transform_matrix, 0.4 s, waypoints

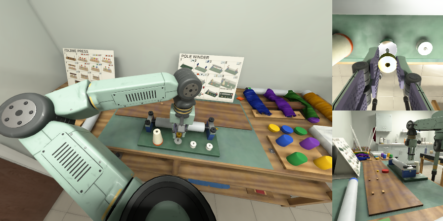R 513 -46 117, -1 0 -100, -11 -99 0, 23. Base. Head 2 45. Camera 237 3 530, 71 2 -71, 3 -100 0
matrix: 0.994 -0.112 -0.006 0.513 -0.112 -0.994 -0.002 -0.046 -0.005 0.003 -1.000 0.117; gripper: 0.023
base: 0.000 0.000 0.000
head: 0.032 0.785

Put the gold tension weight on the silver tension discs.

matrix: 0.994 -0.112 -0.003 0.514 -0.112 -0.994 -0.002 -0.046 -0.003 0.002 -1.000 0.088; gripper: 0.000
